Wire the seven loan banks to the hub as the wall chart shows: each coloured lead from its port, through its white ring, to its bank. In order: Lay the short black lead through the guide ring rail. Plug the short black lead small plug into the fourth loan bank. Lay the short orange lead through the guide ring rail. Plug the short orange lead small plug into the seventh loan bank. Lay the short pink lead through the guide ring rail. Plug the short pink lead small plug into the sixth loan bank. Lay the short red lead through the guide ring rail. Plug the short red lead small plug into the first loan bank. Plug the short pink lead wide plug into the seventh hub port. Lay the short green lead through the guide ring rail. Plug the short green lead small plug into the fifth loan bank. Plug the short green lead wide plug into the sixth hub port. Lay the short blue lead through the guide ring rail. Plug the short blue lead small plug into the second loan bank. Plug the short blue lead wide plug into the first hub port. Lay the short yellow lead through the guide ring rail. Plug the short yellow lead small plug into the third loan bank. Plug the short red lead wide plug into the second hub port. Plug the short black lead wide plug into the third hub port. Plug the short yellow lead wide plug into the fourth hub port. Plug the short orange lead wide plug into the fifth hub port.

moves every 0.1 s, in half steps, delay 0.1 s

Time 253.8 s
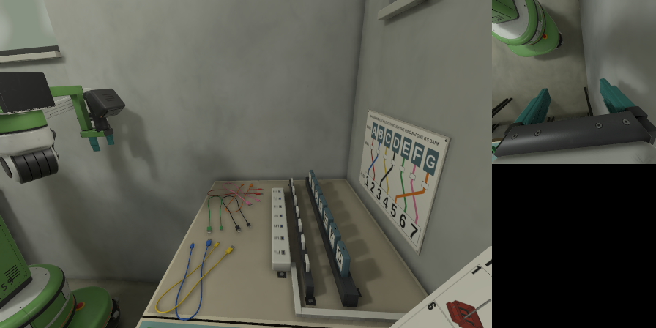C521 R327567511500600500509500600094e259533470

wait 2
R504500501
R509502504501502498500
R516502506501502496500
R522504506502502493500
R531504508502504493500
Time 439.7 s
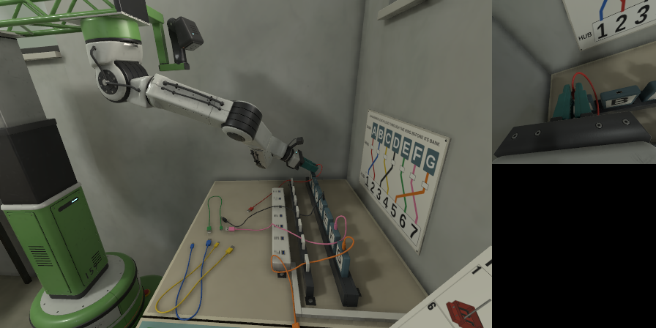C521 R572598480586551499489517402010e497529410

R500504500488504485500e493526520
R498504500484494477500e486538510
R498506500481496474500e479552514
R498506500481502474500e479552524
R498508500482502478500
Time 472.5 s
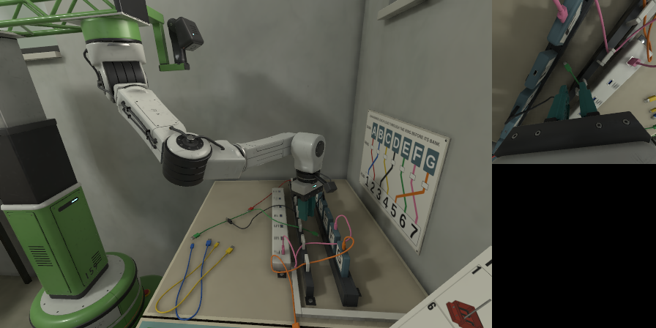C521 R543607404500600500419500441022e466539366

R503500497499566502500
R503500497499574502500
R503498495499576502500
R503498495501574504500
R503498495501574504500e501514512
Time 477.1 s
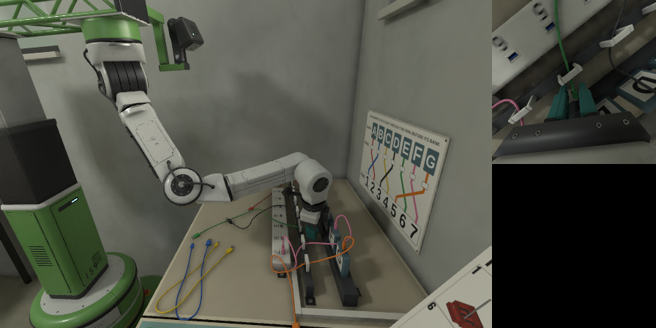C521 R548621401510597523550475583015e456566385

hold
hold
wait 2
R492464502500496500500
R486432503500488500500
R488424503500464500500e513470470
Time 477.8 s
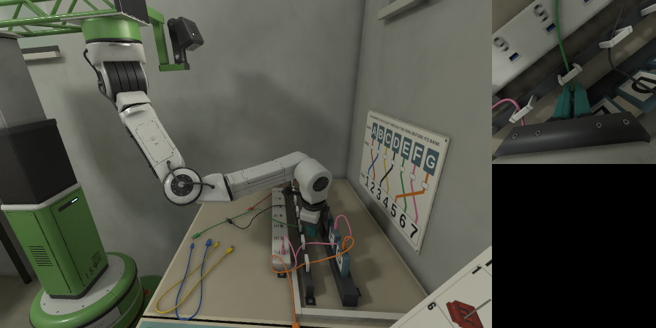C521 R547616401510597523548475584010e456565384

R491438504501438504500e532452465
R493446504500426506500e544444470
R495454503500424506500e548444479
R500462498498424509500
R503470495494424510500
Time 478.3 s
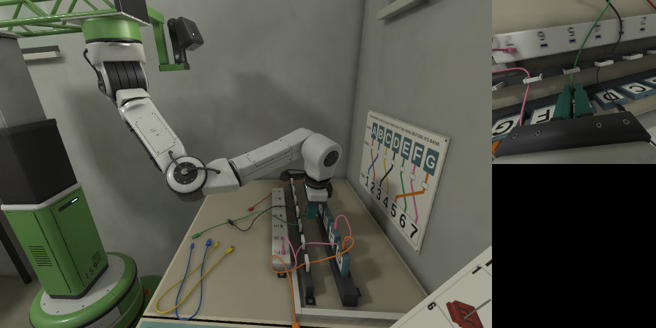C521 R545602402493597523495476597010e466552377

R505478495490426511500e559426495
R507484494488426511500e561416495
R510486489487426512500e557422506
R512490489484428510500e549444521
R514490490481428507500e538462525
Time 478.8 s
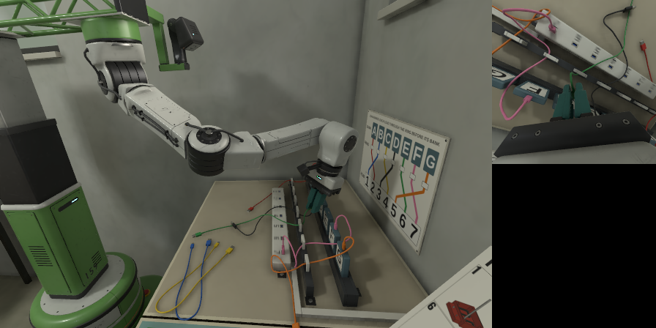C521 R547597400473596502437481575010e481534378

R514492492480426503500e525472518
R515492496482426501500
R515490496481426499500
R514490498481426497500
R515492500482428494500
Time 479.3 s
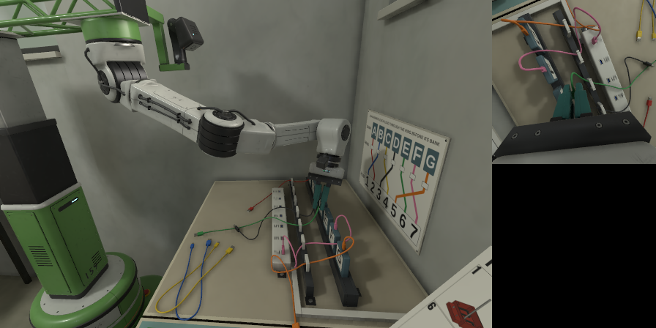C521 R551595398481593468403488523010e484528380

R515492500483428492500e491480473
R515492502483428490500e485476467
R514492505484428488500e479478460
R514494507485428483500e472486456
R516494506486428479500e460498450
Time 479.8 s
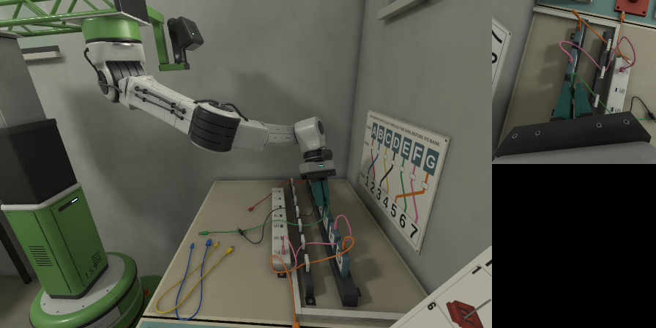C521 R555593399516587453409495460010e480523372

R518496508487430474500
R520498507490432468500
R520500507492434463500
R520502507496436460500
R521504509500438459500
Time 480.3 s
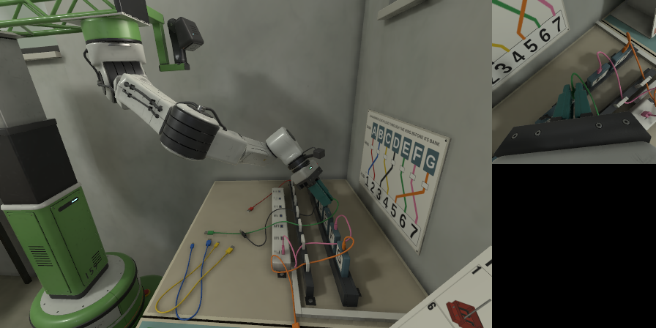C521 R559593400559573466444506417010e470524361

R514516507503446462500
R507526504507456469500
R502526501506474482500
R501520498
hold
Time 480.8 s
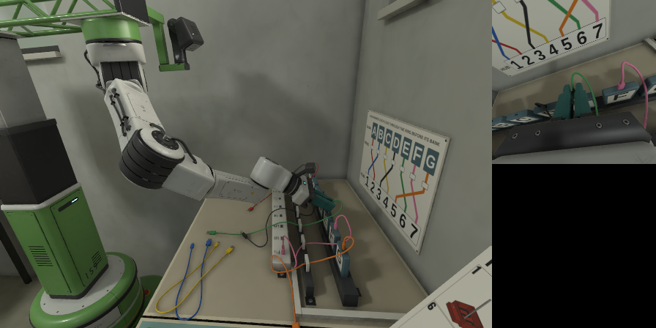C521 R562597402585552498488517402010e452535354

hold
hold
hold
R503504497
R507504494
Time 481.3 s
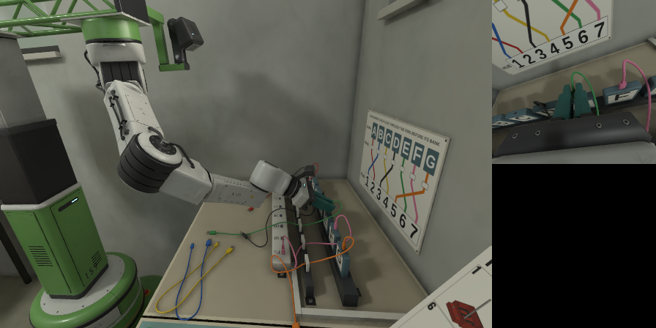C521 R562598402586552499488518402010e452535354

R511504493
R510504491
R509504487
R504504484
R503504487
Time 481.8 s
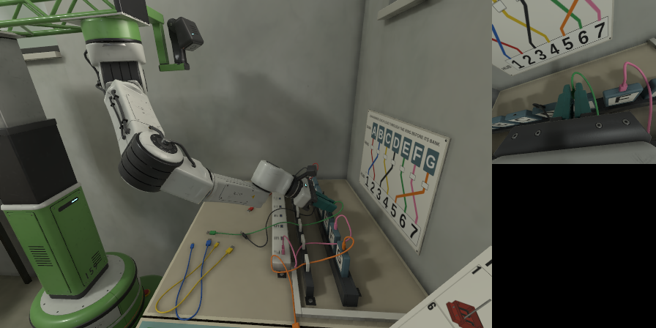C521 R563598401586552499488518402010e452535354

hold
hold
R501504498500498500500
R501504498498496500500
R501506498497502497500
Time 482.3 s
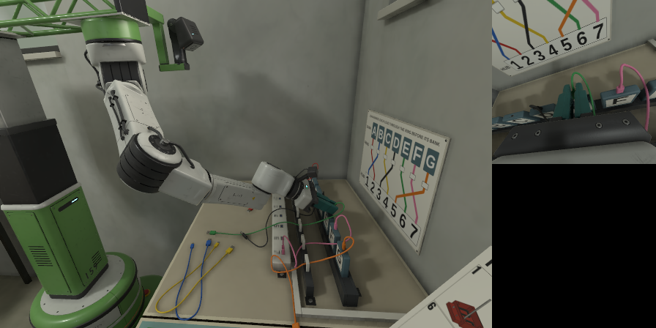C521 R563598401586551500490518402010e452535354

R501506496494510493500
R499506496490506484500
R498506499484496477500
R498506499481496474500
R498508499479502474500
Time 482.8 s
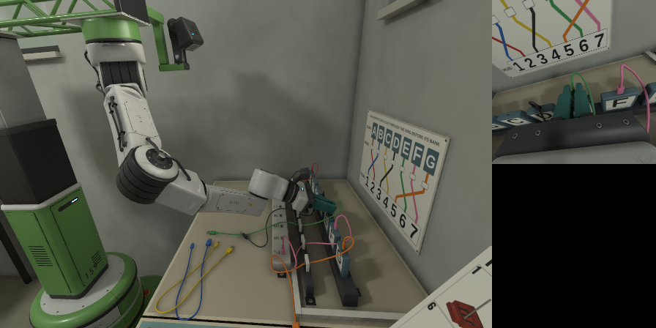C521 R563598401593536496492509401010e447545357

R496510499482502480500
R496512501488498485500
R498510499494498491500
R500510498498500499500
hold
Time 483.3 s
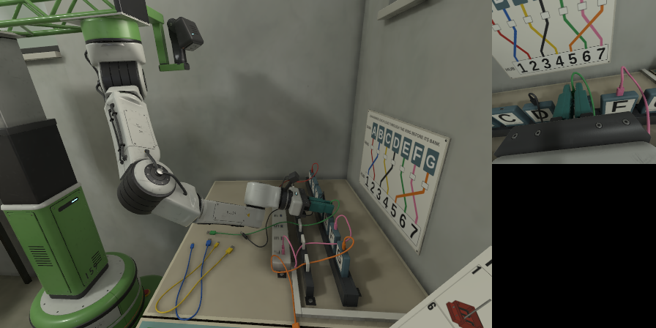C521 R562598402597523493493500400010e444551360

hold
R501512498
R500514498
R500518500
R500520500
R500516500
R500518500
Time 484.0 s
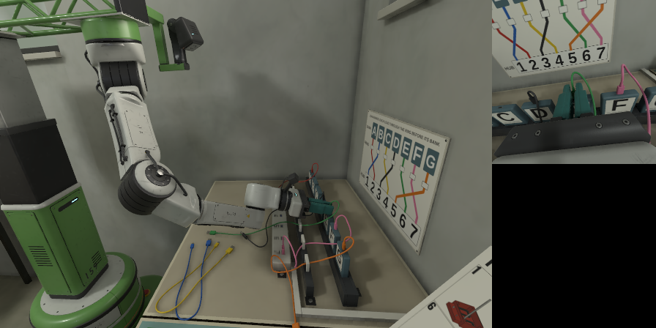C521 R562599402597522493493500400010e444552361

R500518500
R500516500
R500510500
R500504500
hold
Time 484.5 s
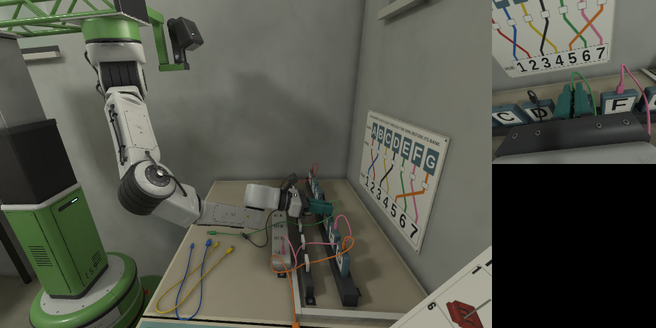C521 R561599402597522493493500400010e444552361

R502502500
hold
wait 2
R500502500500500502510
hold
hold
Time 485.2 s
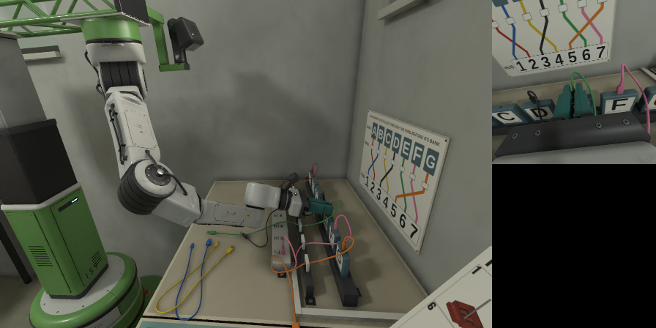C521 R562599402597524493493499400010e444551360

hold
hold
hold
hold
hold
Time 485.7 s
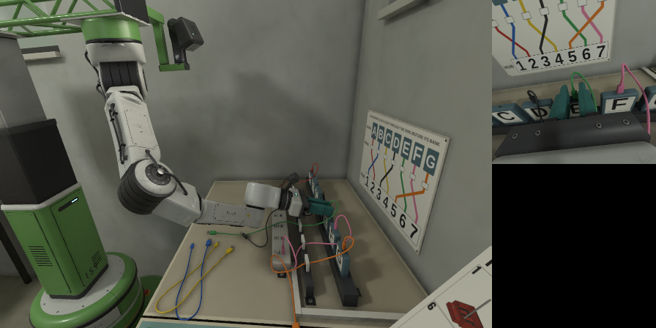C521 R562599402597524493493500400020e444551360

R464498503500500500503
R427494506501502506500
R405488508502502524500e455462454
R399486509503500543500e479424441
R391492510505500559500e503396439
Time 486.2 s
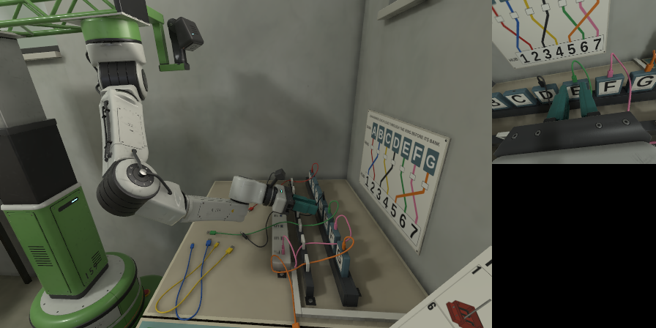C521 R544597404592539493493500400023e436544352

R384498513505502567500
R380504516503504567500
R378510517504504563500
R380514516505506561500
R380514516505506561500
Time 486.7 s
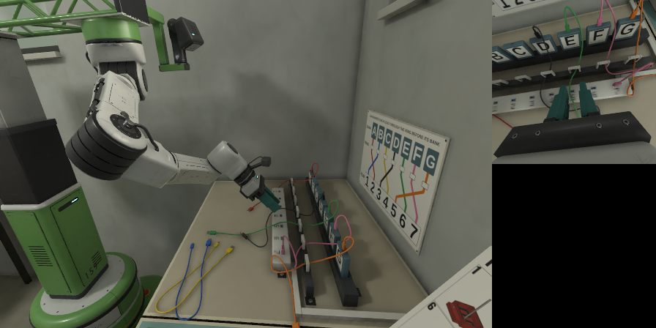C521 R514599408557582494489501401023e442519343

R380514516505506561500
R382514516505504561500e529440501
R385516517506504556500
R389520516507504550500
R398528514506504538500
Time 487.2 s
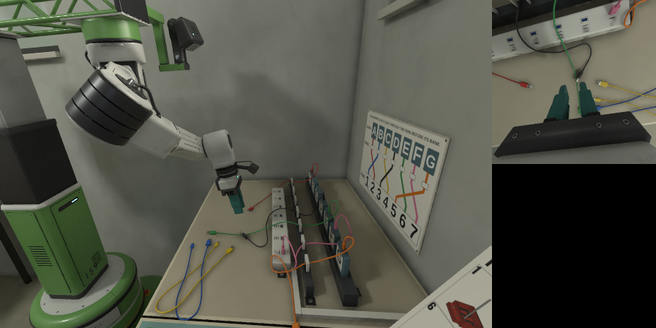C521 R484603412512599499485500401023e447507343

R410538513503504526500
R422544512e474550496
R434544509499502504500e428592492
R456532507500502502500e415592491
R481514505e450552498
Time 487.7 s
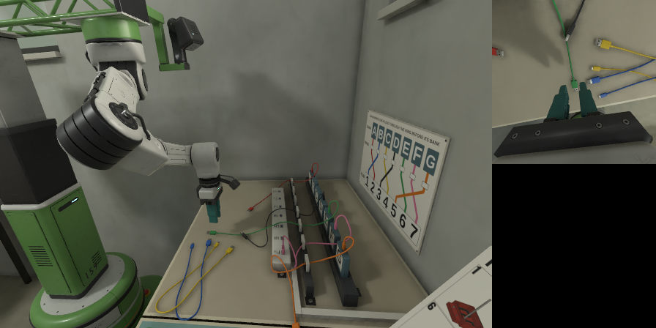C521 R465613415500600500482500402023e436522342

hold
hold
hold
R502530500e469546508
R506556499e437588518
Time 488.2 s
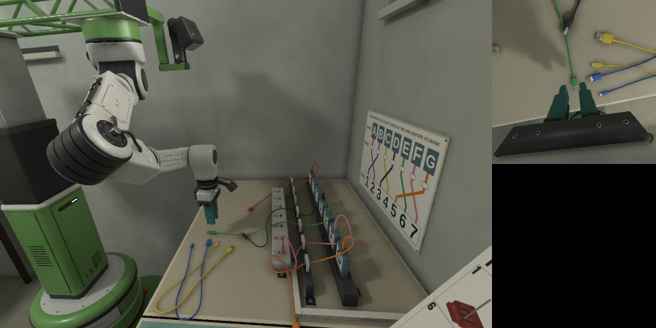C521 R465616415500600500482500402023e432527343

R504556501e432592524
R504540499500498498500e442570525
R500530500e452554523
R500524500e460544521
R500514500e477528514
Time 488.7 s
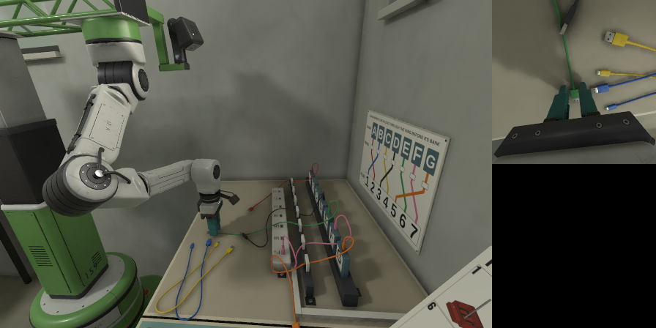C521 R466626415500600500483500401023e419543348

hold
hold
R500498500500500500497
hold
R500500500
hold
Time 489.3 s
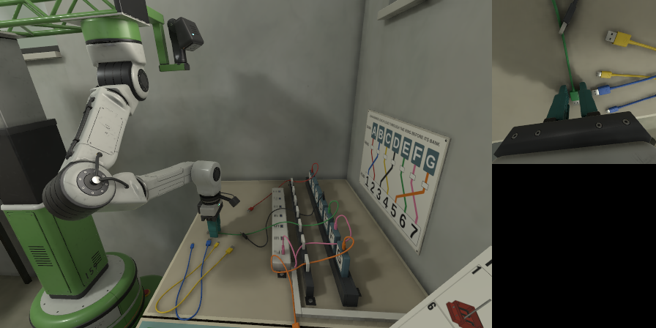C521 R466627415500600500483500401020e416546349

R500500500500500500497
hold
R500500500500500500497
hold
R500500500500500500497
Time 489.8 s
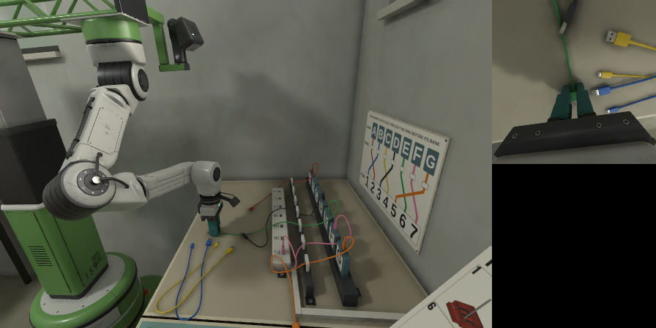C521 R466627415500600500483500401015e416546350

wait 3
R500472500500518500500
R500448502500536500500
R503454505500554498500e463528518
R505476505500566498500e457548534
R506488507500574498500e459554542
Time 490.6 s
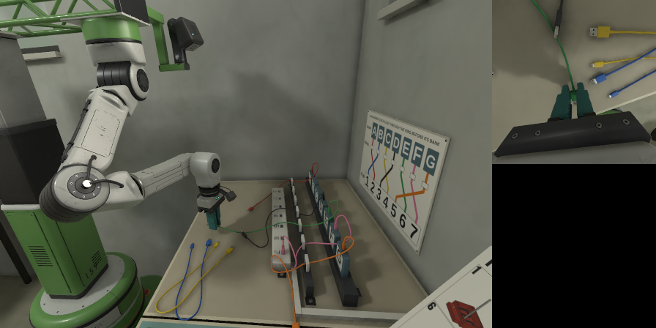C521 R467619416501600500450500414015e410551353

R504492507498574499500e464552544
R504492507498572500500e469552549
R503492505498572500500e472552551
R505490505498574499500e478548549
R506490507498574499500e497528530
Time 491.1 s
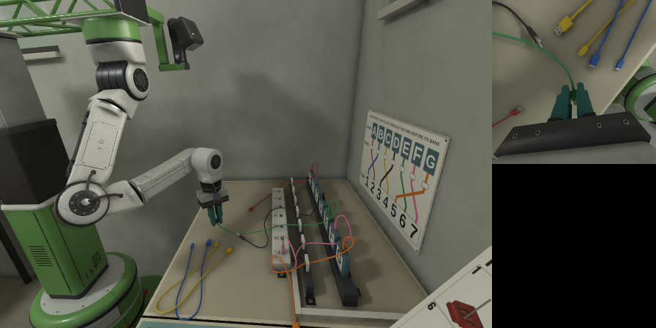C521 R468617418501600498407500463015e402565365

R506490507498572500500e517506504
R506490507498572500500e530494490
R504490507498572500500e532492488
R504490507498572500500e530490488
R504492507498574500500e530490488
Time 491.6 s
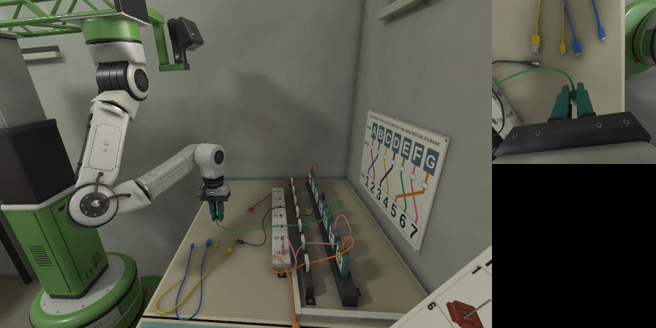C521 R469615419499600496404500528015e408564364

R504492507498574500500e532488488
R508490506499574502500e534488489
R511490501497572505500e539486490
R522492490492572510500e551484489
R537496476489570515500e569478488
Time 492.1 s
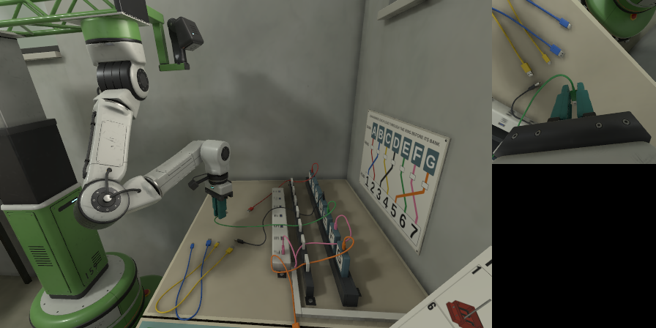C521 R472612420492600495441500581015e418561361

R559498456486562526500e595462484
R575500439484554535500e615444483
R584498433488548540500e624424483
R582498433492546541500e623412489
R578504443495542538500e618412503
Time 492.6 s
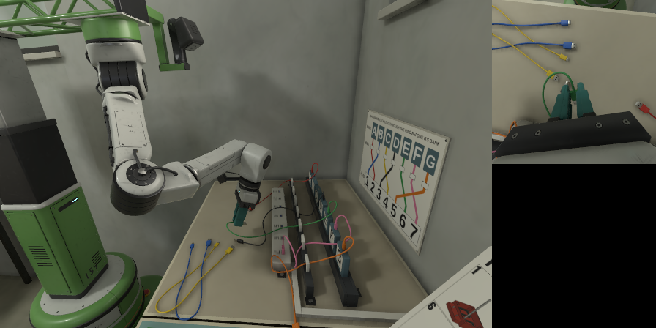C521 R491613405459591494487500599015e447545357

R575512454498538533500e608426520
R567522470500530525500e584464536
R556528486502522514500e557498543
R536520495
R524504496500504498500
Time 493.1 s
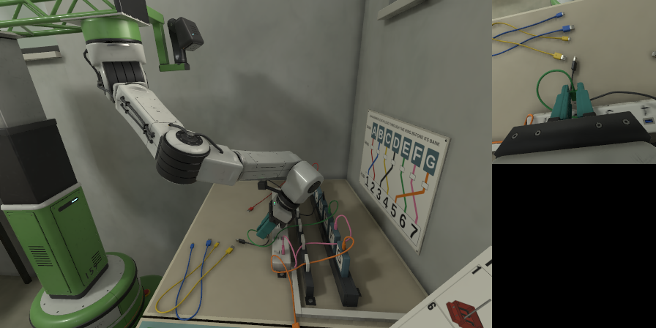C521 R506617398442581507510499599015e467537365

R518494497498500492500
R518490497497500488500
R524490496498500484500
R526492495500500484500
R524496496498500486500
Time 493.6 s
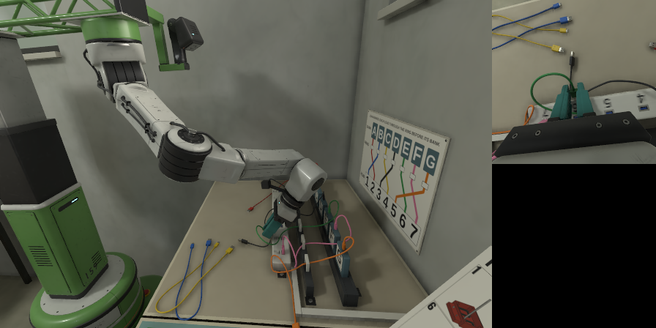C521 R511616397449586506511500599015e466535364

R520498497499500488500
hold
hold
hold
hold
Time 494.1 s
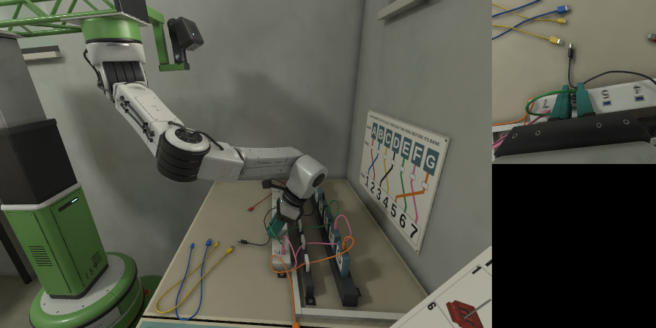C521 R513615397453588506511499599015e466535363

hold
R496488499500500498492
R494476500501500496493
R501474498505500488493
R515480494512500481500
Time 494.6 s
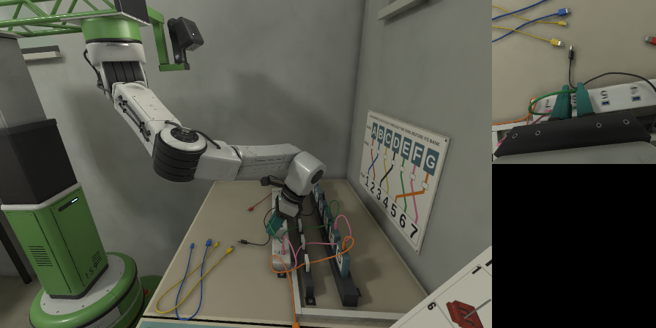C521 R513612397456590507511498599014e463534360

R525490492516500475500e466496474
R527500491516500473500
R519512495510500481500
R508522498
R500516500
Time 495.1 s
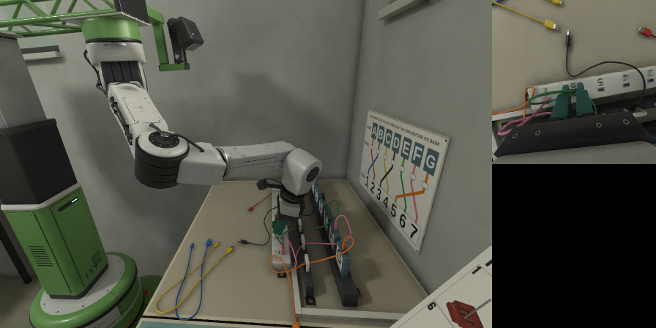C521 R518613395472595516509486599014e457535357

R498506500
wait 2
R498500500
R502496500
R514496498
R528498495
R534500495
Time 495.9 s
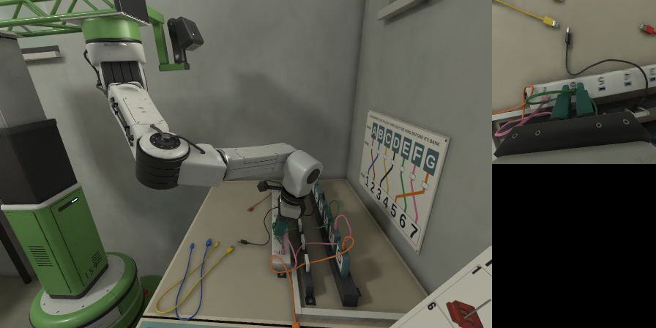C521 R520613395472595516509486599014e459535358

R534498495
R522498496
R504498499
R483500504
R469500508
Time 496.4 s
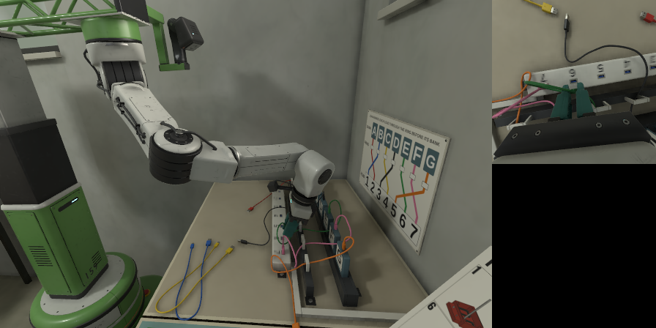C521 R525613394472595516509486599014e461535360

R475502506
R488504503
R496506499
R495502497
R493502498
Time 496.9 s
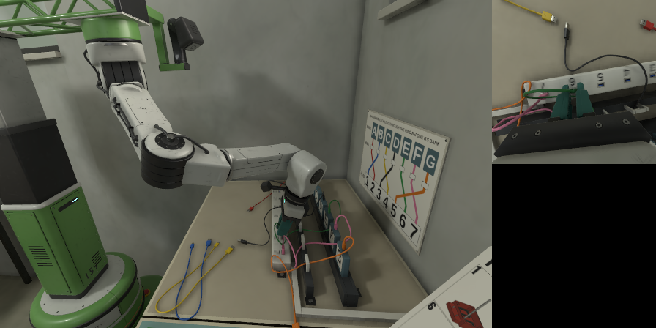C521 R521613395472595516509486599014e458536358

R493502498e497496495
R495502495e497494495
R494502493
R494502493
hold
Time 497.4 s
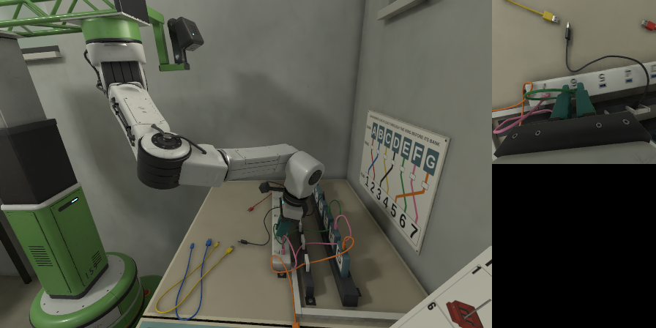C521 R520614395473595517509485599014e457535357

hold
R498502499498496500500
R498504499498494499500
R500504500496502501500
R500504500496510507500
R502504500493506514500
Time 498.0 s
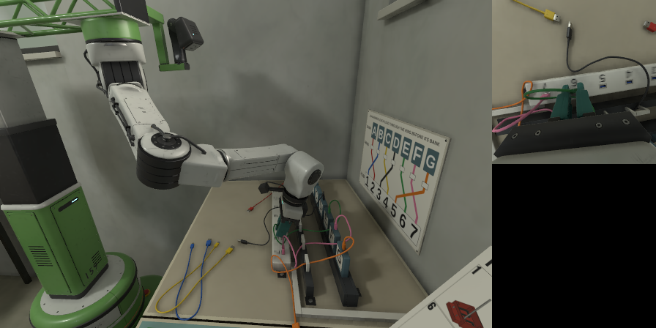C521 R520614395473595516509487599014e458535358

R502506501490496519500
R502506501487498522500
R504506501487504522500
R504506501490506519500
R502506501491500515500
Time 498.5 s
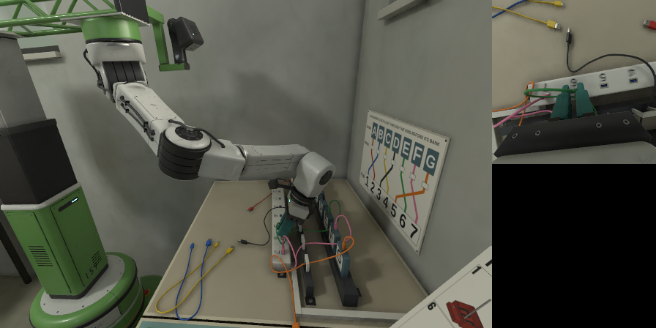C521 R521614395457590509513496599014e470534366

R502506500
hold
hold
R500506500
R500510500
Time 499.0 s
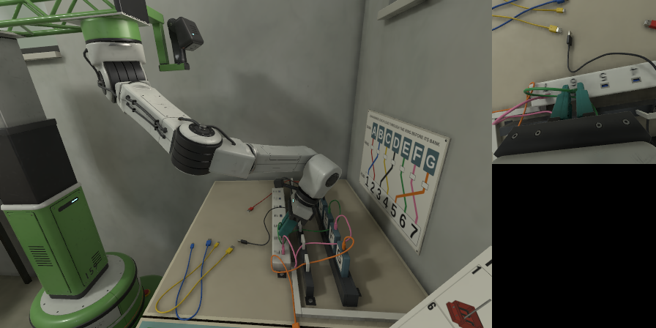C521 R522615395452588506512500599014e472534368

R500512500
R500514500
R500516500
R500518500
R500518500
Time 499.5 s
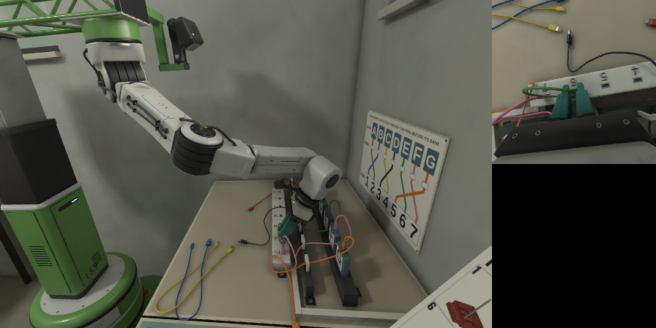C521 R522616395452588506512500599014e472535369

R500518500
hold
R500516500
R500510500
R500504500
R500502500
